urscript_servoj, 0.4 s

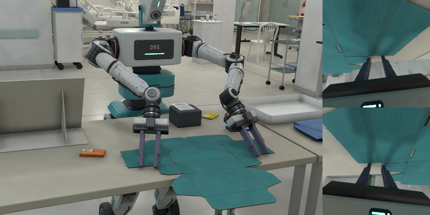R joints 96 17 -125 62 -112 53 -94, 727 -233 17, 58 -26 -77, 41 91 0, 39. L joints 82 20 -101 59 -137 54 -103, 762 215 17, 71 20 -68, -26 96 1, 40. Torso joints 297. Base. Camera 1892 -666 607, -89 36 -29, 37 93 3
servoj([1.6708, 0.3033, -2.1762, 1.0780, -1.9597, 0.9239, -1.6364]) # right
rq_move(177) # right
servoj([1.4283, 0.3562, -1.7651, 1.0269, -2.3973, 0.9344, -1.8016]) # left
rq_move(176) # left
set_torso([0.297])
set_base([0.000, 0.000, 0.0000])

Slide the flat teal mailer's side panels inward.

servoj([1.7075, 0.4241, -2.1494, 1.3370, -2.0593, 0.9763, -1.5549]) # right
rq_move(176) # right
servoj([1.4454, 0.5020, -1.7857, 1.3805, -2.4699, 1.1200, -1.6035]) # left
set_torso([0.294])
